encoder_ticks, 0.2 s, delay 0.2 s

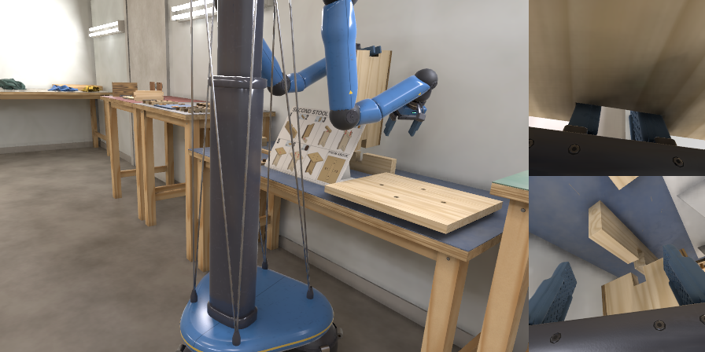R joints 35 2 116 33 -111 -69, 442 -331 908, 33 38 -86, -75 66 0, 94. L joints -18 34 81 100 -82 -69, 534 -165 1210, -26 -94 21, 96 -26 6, 31. Torso joints 678. Base. Camera -1008 -762 1089, 78 57 -26, 60 -80 4
2447,2075,3373,2424,780,1258,94,1839,2438,2971,3183,1110,1259,31,678,0,0,2048

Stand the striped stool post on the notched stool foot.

2449,2071,3379,2425,779,1257,94,1829,2442,2985,3166,1114,1267,45,678,0,0,2048
